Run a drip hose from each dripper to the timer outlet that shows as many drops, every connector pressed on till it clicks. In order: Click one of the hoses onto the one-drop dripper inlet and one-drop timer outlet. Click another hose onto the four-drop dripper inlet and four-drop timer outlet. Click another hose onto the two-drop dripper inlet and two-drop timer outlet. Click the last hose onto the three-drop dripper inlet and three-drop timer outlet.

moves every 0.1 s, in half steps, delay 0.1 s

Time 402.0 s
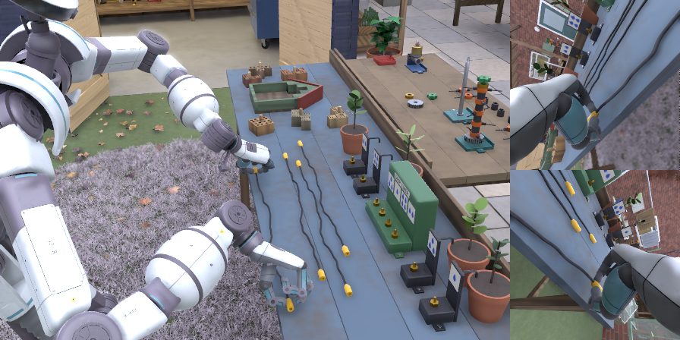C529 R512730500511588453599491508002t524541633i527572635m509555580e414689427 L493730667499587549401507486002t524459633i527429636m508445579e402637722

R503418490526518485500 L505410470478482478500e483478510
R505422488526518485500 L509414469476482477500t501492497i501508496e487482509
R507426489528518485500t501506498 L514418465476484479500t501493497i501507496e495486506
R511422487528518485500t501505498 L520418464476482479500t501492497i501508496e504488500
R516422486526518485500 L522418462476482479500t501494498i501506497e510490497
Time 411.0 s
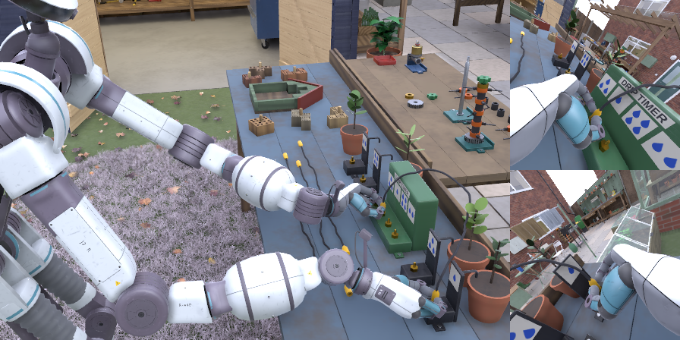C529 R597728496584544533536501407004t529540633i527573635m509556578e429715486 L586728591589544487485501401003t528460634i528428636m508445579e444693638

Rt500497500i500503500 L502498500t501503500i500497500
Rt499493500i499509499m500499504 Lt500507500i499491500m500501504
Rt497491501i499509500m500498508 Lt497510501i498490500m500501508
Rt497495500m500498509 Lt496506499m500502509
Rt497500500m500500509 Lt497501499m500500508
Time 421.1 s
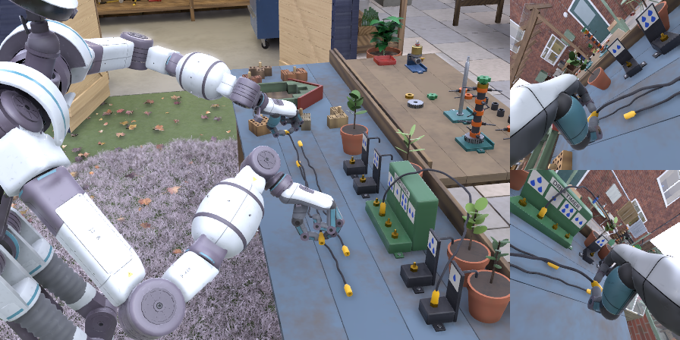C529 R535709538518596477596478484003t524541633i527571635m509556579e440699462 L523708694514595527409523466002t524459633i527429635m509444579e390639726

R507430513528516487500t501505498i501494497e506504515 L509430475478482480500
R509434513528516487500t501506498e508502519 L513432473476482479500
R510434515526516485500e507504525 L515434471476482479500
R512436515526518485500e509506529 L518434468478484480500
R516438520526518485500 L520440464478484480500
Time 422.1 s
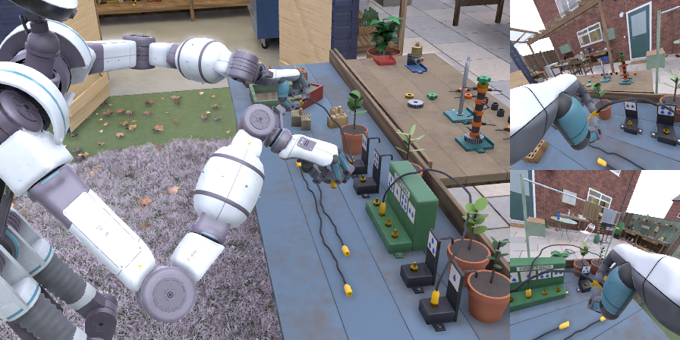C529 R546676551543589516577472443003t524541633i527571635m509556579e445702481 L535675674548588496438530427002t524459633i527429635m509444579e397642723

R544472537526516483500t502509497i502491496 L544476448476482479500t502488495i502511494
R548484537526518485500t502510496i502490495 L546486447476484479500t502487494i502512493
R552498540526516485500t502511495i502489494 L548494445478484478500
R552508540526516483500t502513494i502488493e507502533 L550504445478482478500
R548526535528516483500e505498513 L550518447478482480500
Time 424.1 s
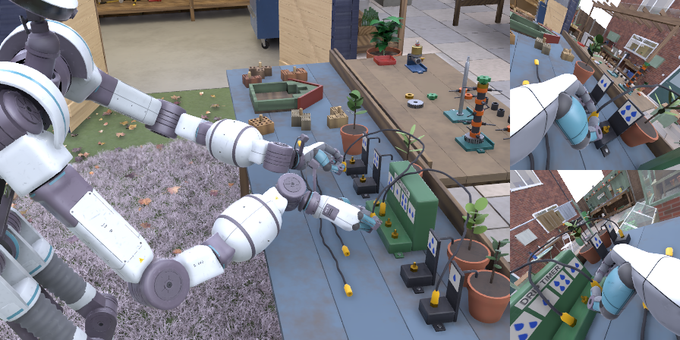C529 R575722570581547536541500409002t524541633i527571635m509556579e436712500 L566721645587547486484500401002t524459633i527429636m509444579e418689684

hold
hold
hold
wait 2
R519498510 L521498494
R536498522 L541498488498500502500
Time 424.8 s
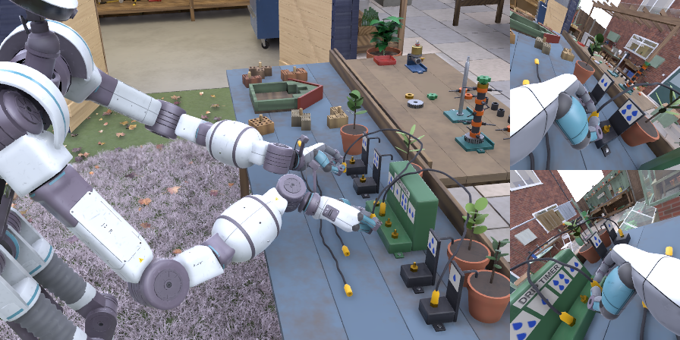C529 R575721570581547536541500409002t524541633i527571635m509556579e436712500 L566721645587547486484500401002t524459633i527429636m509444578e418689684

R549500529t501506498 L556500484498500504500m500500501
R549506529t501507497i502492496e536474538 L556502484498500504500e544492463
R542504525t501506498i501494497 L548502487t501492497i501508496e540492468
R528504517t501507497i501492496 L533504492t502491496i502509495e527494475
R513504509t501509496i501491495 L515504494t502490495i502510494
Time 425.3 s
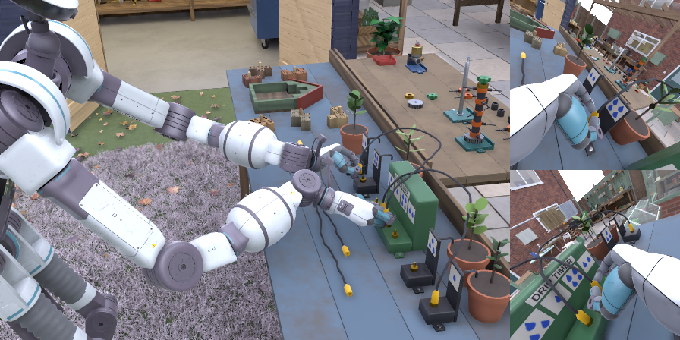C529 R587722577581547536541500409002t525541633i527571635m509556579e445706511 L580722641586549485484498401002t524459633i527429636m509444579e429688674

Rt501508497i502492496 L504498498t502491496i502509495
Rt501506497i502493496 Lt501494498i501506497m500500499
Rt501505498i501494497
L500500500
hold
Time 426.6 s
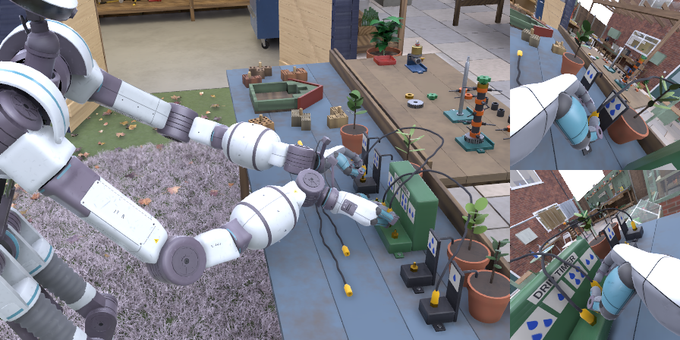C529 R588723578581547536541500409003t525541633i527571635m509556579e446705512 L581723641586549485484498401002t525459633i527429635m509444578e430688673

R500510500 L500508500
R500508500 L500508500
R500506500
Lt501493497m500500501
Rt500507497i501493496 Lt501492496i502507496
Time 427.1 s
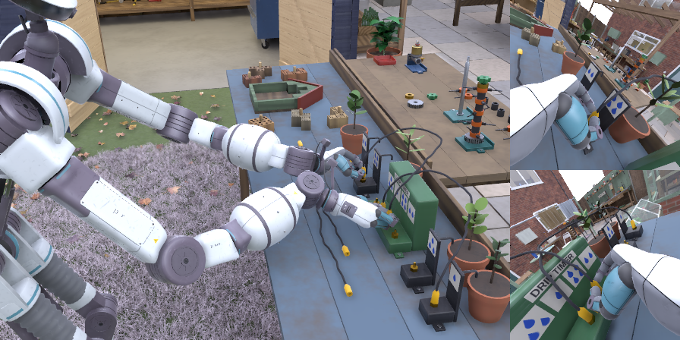C529 R588724578581546536541500409003t525541633i527571635m509556579e445705512 L581724641586549485484498401002t525459633i527429635m509444578e429688673

Rt500508497i502492496 Lt501491496i502509496
Rt500511495i502489494 L502504500t501488495i502512494
R500508500t501517492i503484491m500500501 L502510500t502482491i503517490
R500516500t502520490i504482488 L500516500t502480490i503518489
R502522500 L500522500t502479489i504520488
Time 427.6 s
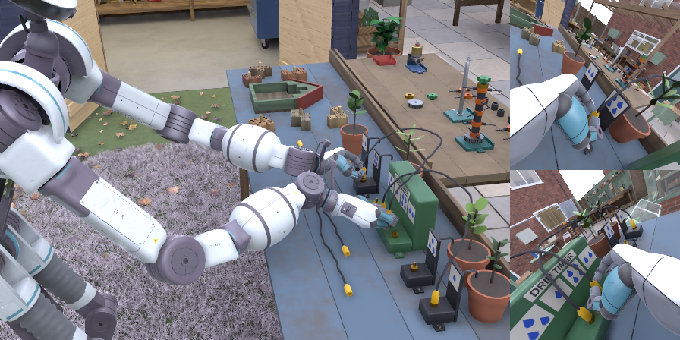C529 R588725578581546536541500409002t525541633i530570635m509556579e445706512 L581725641586549485484498401002t525459633i527429635m509444579e429689672

R502524498t502521490i501481488m500500499 L502524500
R500530500 L502530500
R500534500 L502534500
R502528500 L502532500
R502532500 L504524500e504502498
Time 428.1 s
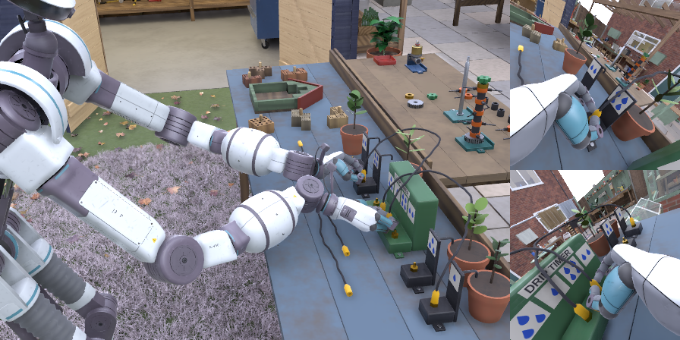C529 R588727578581546536541500409002t527542633i528571635m509556578e445706513 L581728641586548485484498401001t526458633i528429636m509444579e429690671

L504526500
hold
hold
R502518500t499516492i502485491 L502514500t500484493i502515492
R500508500t500505498i501494498 L500506500t500495498i501506498
R500506500t501500500i501500500 L502502500t499501500i499500500
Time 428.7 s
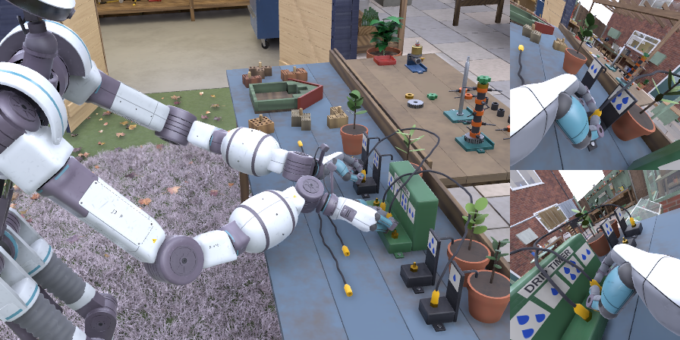C529 R588727578581546536541500409002t527542633i527572636m509556578e445706513 L580728641586549485484498401001t528458633i530429636m509444579e429690672

R500504500t500499500i501500500 L502500500i499499500
Ri500501500 Lt499502500i499498500
Rt500498500
Rt500496500i500503500 Lt500504500i499497500
Rt499492500i499509499m500499504 Lt500506500i499492500m500501504
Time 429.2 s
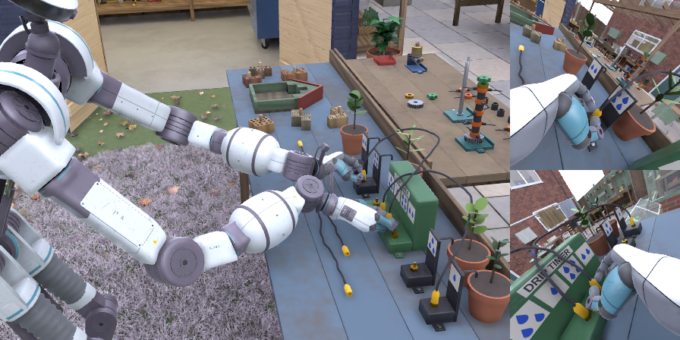C529 R588728578581547536541500409006t528539633i528574636m509556578e444707513 L581728641586549485484498401005t526461633i528427636m509444579e429690672

Rt497492500i498512499m500498508 Lt499507500i498491499m500500507
Rt497496500i498507500m500498509 L500502500t498504500m500500507
Rt498500500i499502500m500499509 L500504500t498501500m500500508
R500506496m500501506 Li499499500m500501506
Rt499501500m500501504 Lm500501505
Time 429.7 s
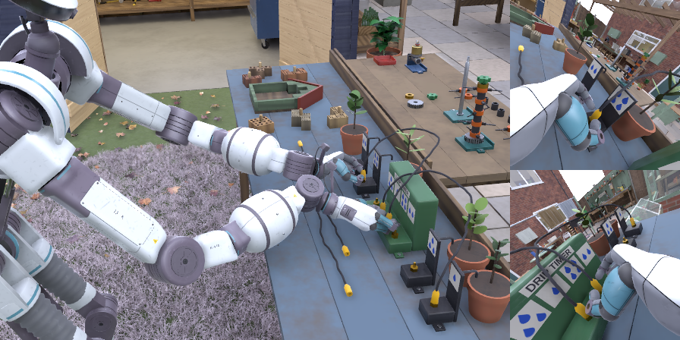C529 R588727579581546536541500409014t525533633i526582635m509554591e445706513 L581728641586549485484498401014t524466633i526418635m509445590e429690672

Lm500500503
Ri499501501
Rm500500501
R489504493e494504483 L488500503
R470500483i499502500 L469496507
R455494471498498502500 L452492513504502502500e467496541
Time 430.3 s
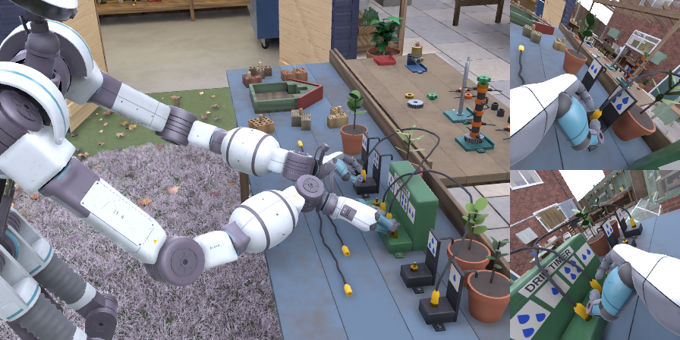C529 R587727578581547536541499409014t524534633i526581635m509554593e443707510 L579728641586549485484498401014t524466633i526418635m509445593e426690674

R450488462494494503500 L446486520507506507500
R456482461487490509500i500499500 L451480525513510511500
R466484464478486514500i500499500 L459484526520514518500
R475484467472482515500e505488434 L467486527524518523500
R477486467470482517500e511482433 L471484527523520525500
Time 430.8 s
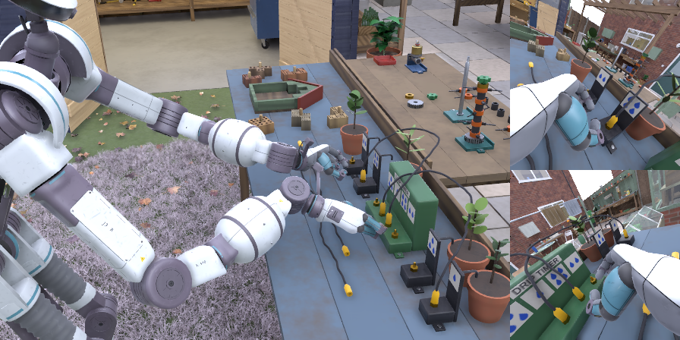C529 R575724568574557536549491413015t524534633i526583635m509554593e439710493 L566724647579559485476508403014t524466633i526418635m509445593e418684689

R478484463470482517500e513480437 L473484527524520523500
R478482465470482517500e512476441 L473484529524520523500
R480482464472482517500 L473482529524520523500
R482484464472482519500 L475482529524520523500e492448541
R484488464470482519500 L475486529523520525500e494450538
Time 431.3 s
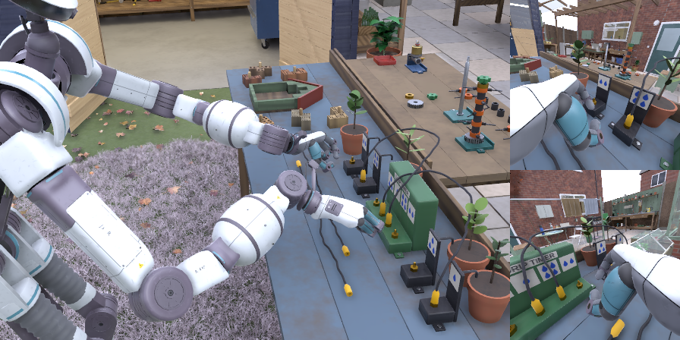C529 R568720558559576528564477427015t524534633i526583635m509554593e442703478 L558721655562577488456522413014t524466633i526418635m509445593e415672701

R486484462470482517500 L476484532524518523500e492452533
R484486462472482517500 L477486530524518523500
R484482462472482517500 L479484530524520523500
R484484464472482519500 L478484532524520523500
R486486464470482519500 L478484532524518523500
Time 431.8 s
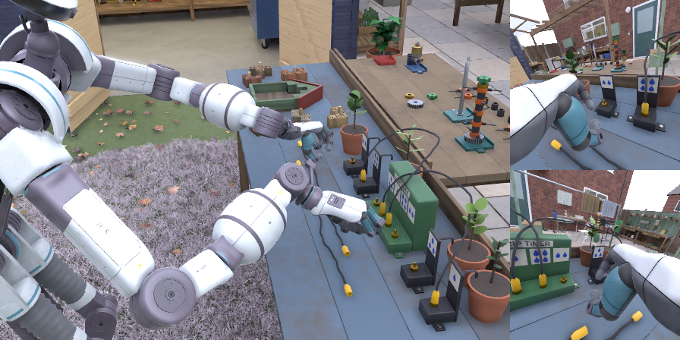C529 R563717547542590513579470447015t524534633i526583635m509554593e446695466 L551717663543590498436529429014t524466633i526418635m509445593e413660709

R488486464470482517500 L478486532523518525500
R488486462472482517500e518460462 L479486530523518525500
R486488460472482517500e518458464 L478488532524520523500
R484490462472482517500e513462469 L479490530524520523500
R484492464472484517500e513466473 L478492532524518523500
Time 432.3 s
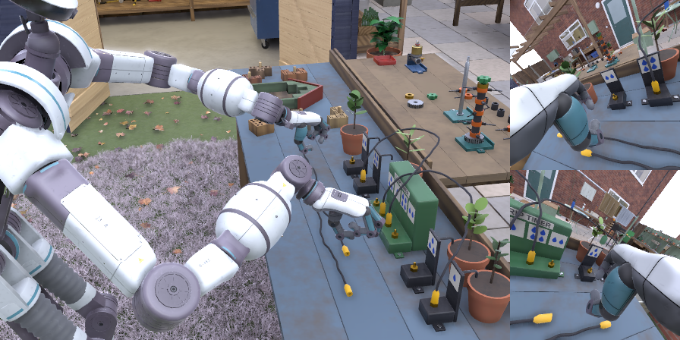C529 R559713536527596493591472470015t524534633i526583635m509554593e450684456 L544714673524596514419528449014t524466633i526418635m509445593e411651714

R486496464472484517500 L478494532524518523500
R486502462470482519500 L477502530524518523500
R486500462470482517500 L478502532524518523500e497472510
R484508464472482517500 L477512530524518523500
R486516466472484517500 L479516528524520523500
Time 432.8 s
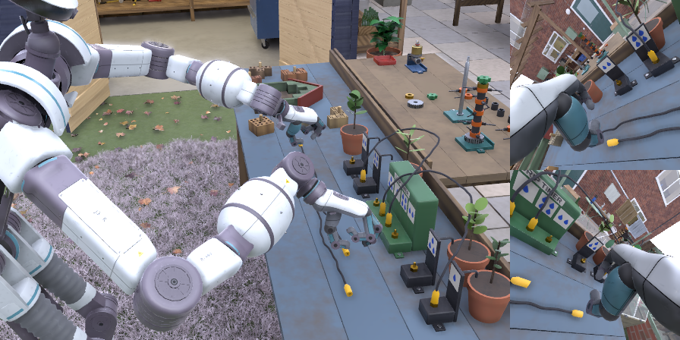C529 R555713526516594472597480490015t524534633i526583635m509554593e452678451 L538713681510594531407520468014t524466633i526418635m509445593e410645716

R487528470472484517500 L482528522524520523500
R490534477470482517500 L488534519524518523500
R494546485476486516500 L493546511520514518500
R497562492485492508500e501506506 L495558506513510511500
R498564496494496503500 L498562502e511518489
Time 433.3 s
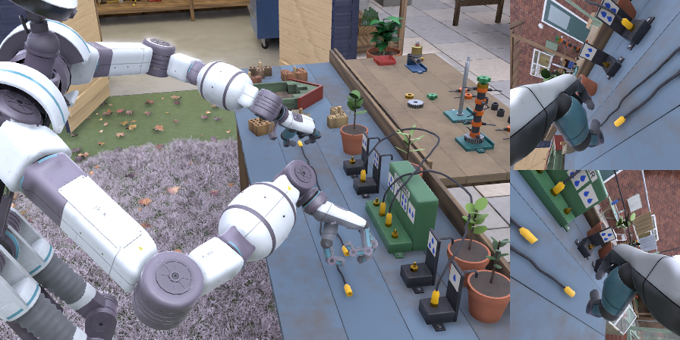C529 R551722518509586449599496509015t524534633i526583635m509554593e453675449 L533722688498586551401505488014t524466633i526418635m509445593e412646715

R498550498 L500550502502502502500
R500530500 L500528500502500500500
L498514500
R500502502
hold
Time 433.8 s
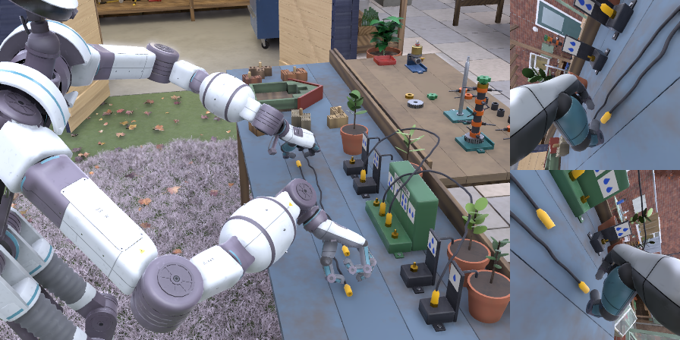C529 R551732517509585447599496510015t524534633i526583635m509554593e452677450 L532732688497584554401504489014t524466633i526418635m509445593e413648714

hold
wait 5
R500498500
L500498500
hold
hold
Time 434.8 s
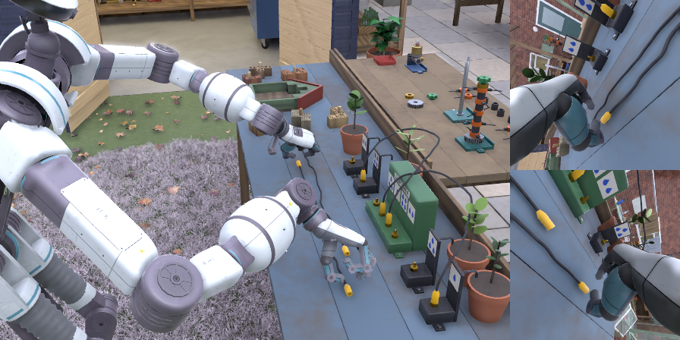C529 R551731517509585448599496511015t524534633i526583635m509554593e452677450 L532731688498585553401504489014t524466633i526418635m509445593e413648714

hold
R498514502 L498514498
R496526504500498500500 L498528496
R495534506 L498536496
R498530504500498500500 L498530498498502500500
R498528502 L498528500
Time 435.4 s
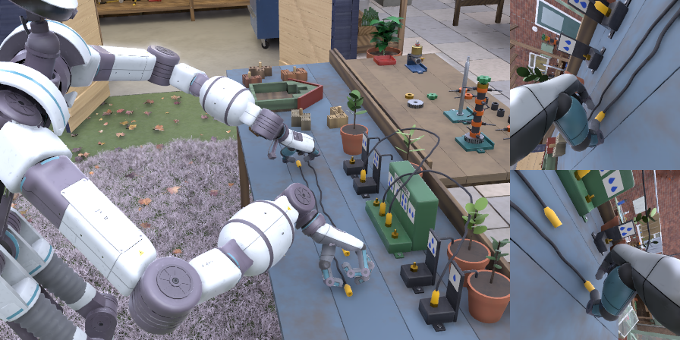C529 R550737518509585448599497511015t524534633i526583635m509554593e451680451 L532737688497585553401504490014t524466633i526418635m509445593e414651712

R498520500 L498522500500500500500
R500512500 L500512498
hold
hold
R500502498t500501500i500498500 Lt500499500i500501500
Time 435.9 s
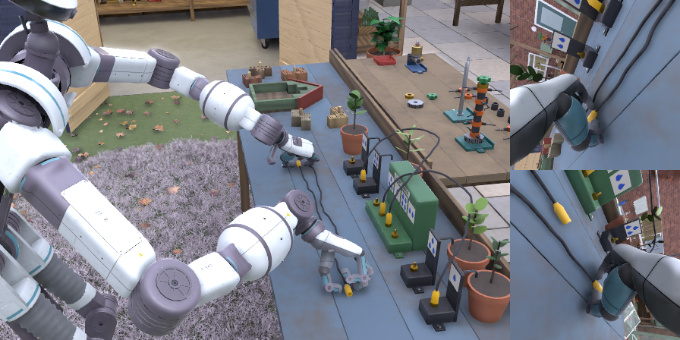C529 R550740518509585448599496512015t524534633i526583635m509554593e450681451 L532740688498585553401504490014t524466633i526418635m509445593e414652712

Rt501504500i501495500 L500502500t500495500i500505500
hold
Rt500504500i500495500
R500502500i500495500 Li500504500
Ri501495500 Li500504500
Rt500502500i501495500 Lt500499500i500504500
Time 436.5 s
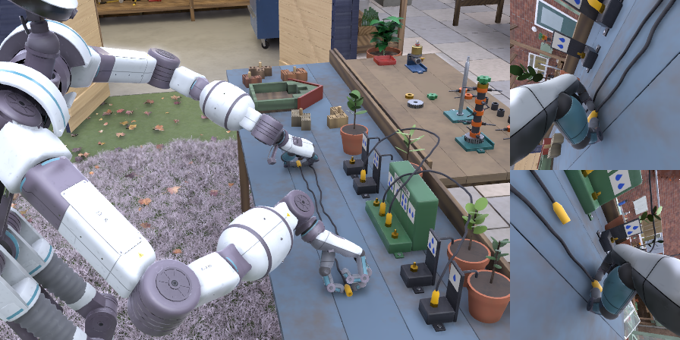C529 R550740518509585448599496512007t524538633i526577635m509554593e450681451 L532740688498585553401504490007t524461633i526422635m509445593e414652712

Rt500503500i500495500 Lt500497500i500504500
Rt500504500i500495500 Lt500497500i500504500
Rt500501499i500499499 Lt500496500i500504500
Rt501506497i501494497m500500497 Lt500499499i500501499
Rt502510494i502490494m500499496 Lt501494497i501506497m500500497
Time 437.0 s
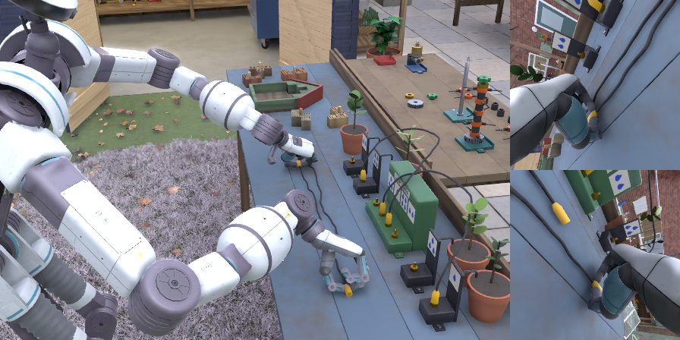C529 R550740518509585448599496512003t524540633i527572635m509554593e450681451 L532740687498585553401504490002t524459633i527427635m509445593e414652712

Rt502512494i502489494 Lt502490495i502510495m500501496
Rt502513495i503488494m500500496 Lt502489495i502511495
Ri502488494m500500496 Lt502488495i502512495m500500496
Rm500500496 Lm500500496
R500498502m500500496 L500498500500500500500m500500496
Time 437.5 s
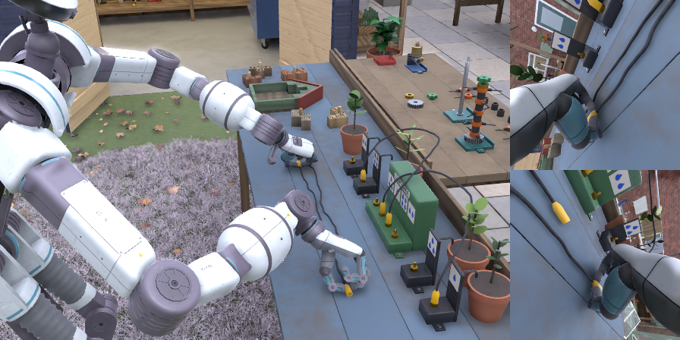C529 R550740518509585448599496512001t524541633i527572635m509554586e450681451 L532740687498585553401504490001t524458633i527427635m509446587e414652712

R500480502502502500500 L500482498498498498500m500500496e499486506
R500458504504504496500t501511495i502489495m500500496e505484492 L500458498494496495500t501489495i502510495m500500496
R499438506515508492500t501507497i501493497m500500496e502482484 L500438500487490489500t501493497i501507497m500500496
R497430508524514486500t501505498i501494498e494490481 L496432502480486482500t501495498i501505498m500500497
R497430506528518485500i501494497m500501498e490498481 L496432500476484479500m500499497
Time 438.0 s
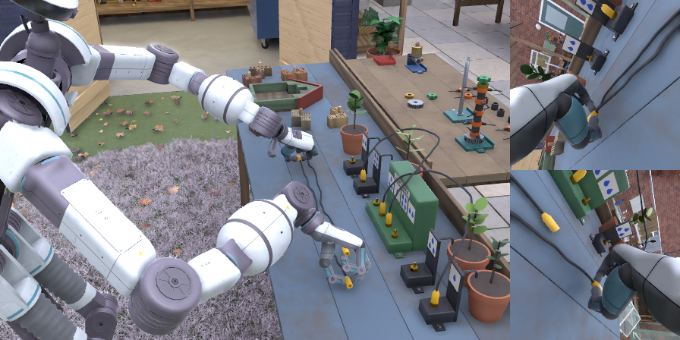C529 R550730520511588454599491507001t524541633i527572635m509554580e450678448 L532731687501588547402509484001t524458633i527428635m509446581e410648716

R499426506528518485500m500502499e490496483 L500430500476482477500
R499430506528518485500e489498487 L500434500476482479500m500499499
R501430508528518485500e491500491 L500434500476482479500
R501432510528518485500t501507497i501493497e493502493 L502434500476482477500m500499500
R501432512528518485500t501506497i501494497e496504496 L502434498476482477500
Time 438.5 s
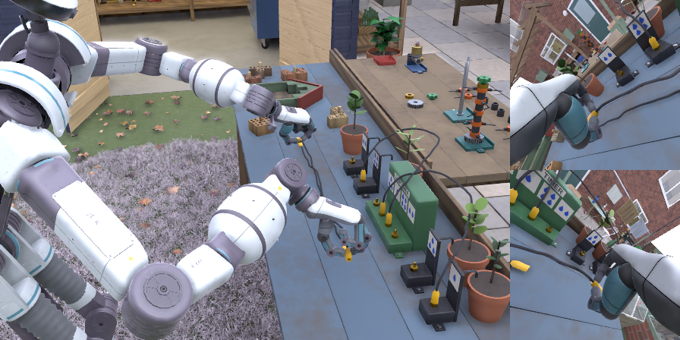C529 R550711523518596477597478486003t524541633i527572635m509556579e447678445 L532712686513595527409523465002t524458633i527428635m509445579e402643721

R503432512528516485500e498504500 L502434500476482479500
R505432513528516485500e498506504 L504436498476482479500
R504432515528518485500e501508510 L506434497478482478500
R506436517528518485500e504510517 L506436497478482478500
R510438523528518483500e508512521 L511438495476482479500
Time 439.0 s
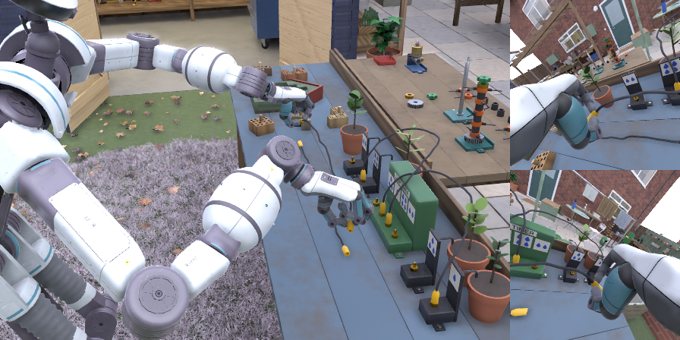C529 R551692527530595499589472463003t524541633i527572635m509556579e447680446 L534694685530595509423530444002t524458633i527428635m509444579e396640724

R513438526528518483500 L514436498476482479500
R515444528526518485500 L517440494476484477500
R519446532526518485500 L521442492476484477500
R524454539528516485500t501508496i501493496 L529448491476482479500
R532462544528518483500t501509496i501491496e518516552 L537454490478482480500
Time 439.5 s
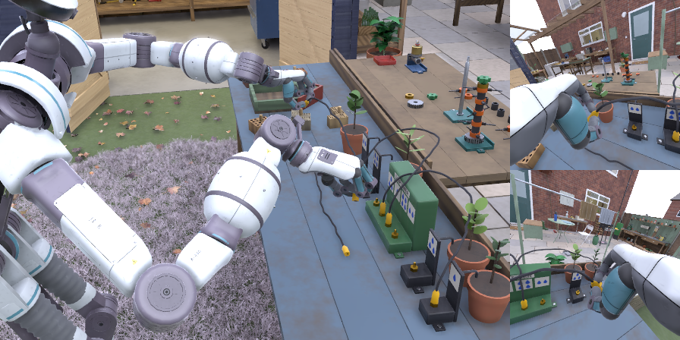C529 R555677535543589515578472444003t524541633i527572635m509556579e450683454 L539679683547588496438530427002t524458633i527428635m509444579e396639724

R537480548528518483500t502510495i502490495 L548472485478482478500t501493497i501507496
R541494551528518483500t502511494i502489494 L556492484476482477500t501492497i501508496e539528476
R539518548528518485500t502513494i502488493 L554520486476482477500t502491496i502509495e537536474
R536534542528518483500 L545540489476482477500t502489496i502510495
R529554533528516483500t502514494i503487493 L531560491478482478500t502488495i502511494
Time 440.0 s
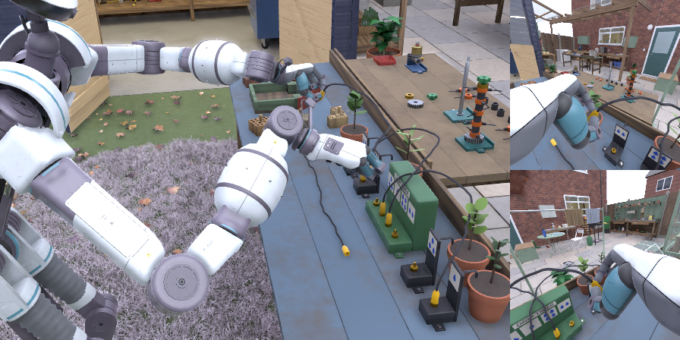C529 R567673549560574530562481424002t524541633i527571635m509556579e453692473 L554674678566574486459521411002t524458633i527428635m509444579e406648717

R522562524528516483500e468548539 L523562494478482478500t502488494i502512493
R514570518528518483500e462548534 L517566496476482477500
R513574513528518483500e460548534 L514570498477482475500t501489495i502511494
R509578509526518483500e458546534 L510574499478482478500
R509580507524516484500t502511495i500488494e459542530 L508574499478482480500t502488494i503512493
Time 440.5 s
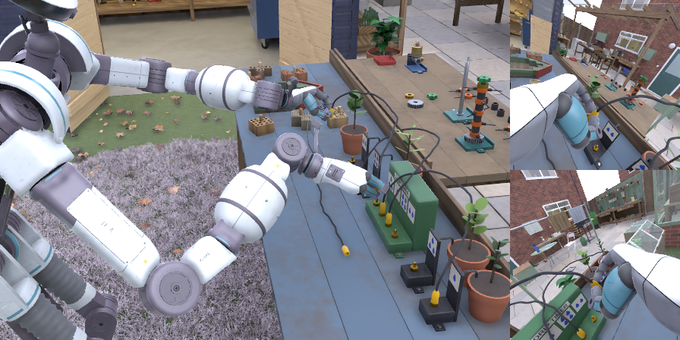C529 R573691555575555536546495412002t523542633i529571636m509556579e443704483 L560691677582555484477506403002t524458633i527428635m509444579e407664710

R510590503515510490500t503512494i501487493e465532522 L508584499487488487500t502489495i502511494e503550470
R508600503t503509496i501490495e472524513 L510598499t502491496i502509495
R508592501t503510495e479516508 L510590501t501495498i500506497m500500499e498556466
R506578501t502509496e485512506 L506578501e489570457
R504560500t502506497i501493496 L504562500t501493497i501507496e488564461
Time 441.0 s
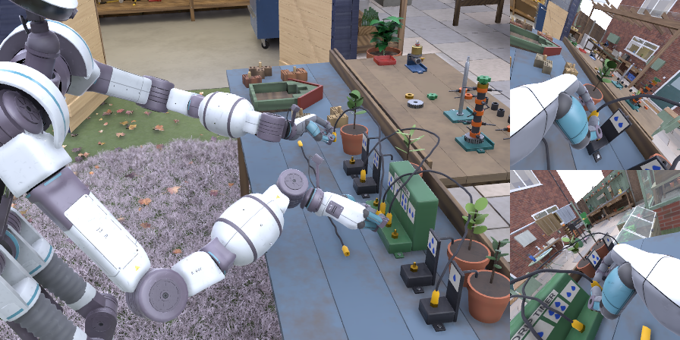C529 R576714556581547536541500409002t524542633i528571636m509556579e436710487 L563714677587547486484500401002t524458633i527428635m509444578e407679701

R502540500 L502542500t501494497i501506497
R500520500 L500520500t501495498
Ri500494497 Li501505497m500500501
L500500500
hold
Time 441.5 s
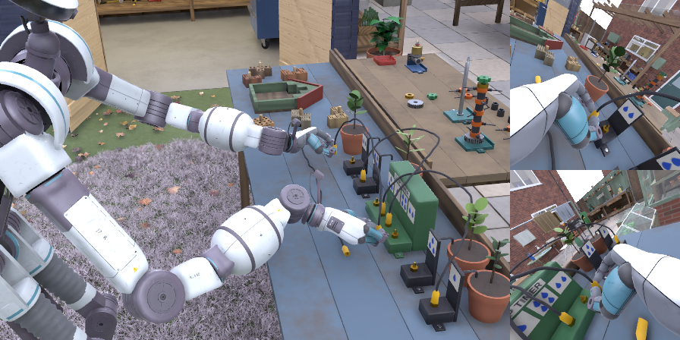C529 R576721556581547536541500409002t524541633i527571635m509556579e435711488 L563721677587547486484500401002t524458633i527428635m509444578e406684698

hold
hold
hold
hold
hold
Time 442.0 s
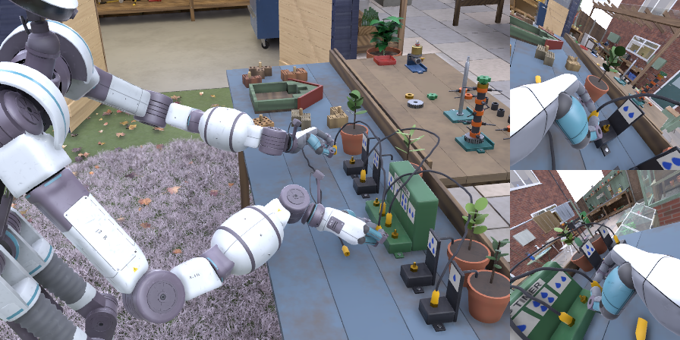C529 R576722556581547536541500409002t524541633i527571635m509556579e435711488 L563722677587547486484500401002t524458633i527428635m509444579e406684698

hold
hold
hold
hold
R519500510 L521498494498500500500
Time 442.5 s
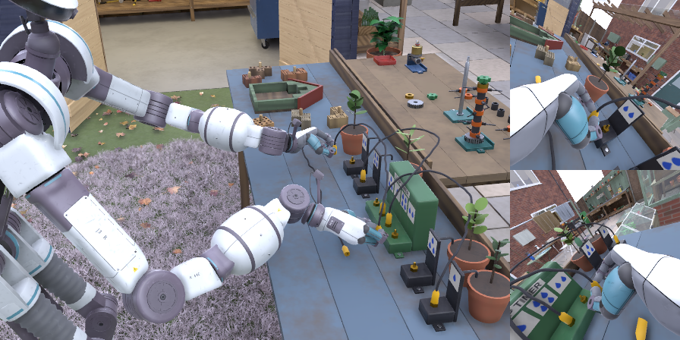C529 R576722556581547536541500409002t524541633i527571635m509556579e435711488 L563722677587547486484500401002t524458633i527428635m509444579e406684698

R538500522 L541498488
R549500529502500500500t501507497i501493497 L556500484t501494498i501506498
R551502530502500500500t501509496i501492496e536478540 L556504484498498500500e548502463
R543502527t501510496i502491495e533478534 L548504485i501506497
R530504519t502511495i502489494e523484527 L533504490500500500500t501493497i501507496
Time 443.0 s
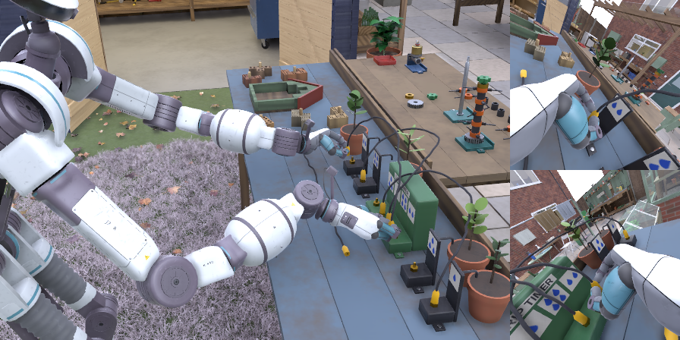C529 R588722563581546536541501409002t524541633i527571635m509556579e444707498 L576722673587547486485499401002t524458633i527428635m509444579e417685689

R513504509t502513495i502488494 L515504496t501491496i502508495
Rt502512495i502489494 L504500498t501492497i501507496
Rt502510496i502490495 Lt501495498i501505498
Rt501506497i501494497m500500499
Li501505497
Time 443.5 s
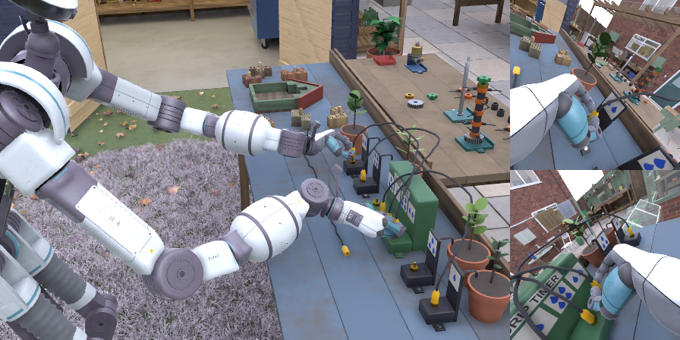C529 R590722564581546536541501409002t524541634i527571636m509556578e445706500 L578722673587547486484499401002t524458633i527428635m509444579e419685687

hold
R500500500
hold
hold
R500502500502500498500 L500502500
R500504500 L498504502498500498500
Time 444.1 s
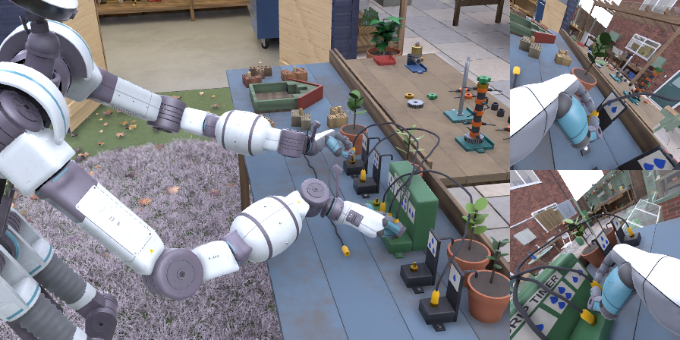C529 R590722564581546537541501409002t524541633i527571636m509556578e445706500 L578722673587547486484499401002t524458633i527428635m509444579e419685687

R500506500 L498506502
R500506500 L500506500
R500508500 L500508500
R500510500 L500510500
hold
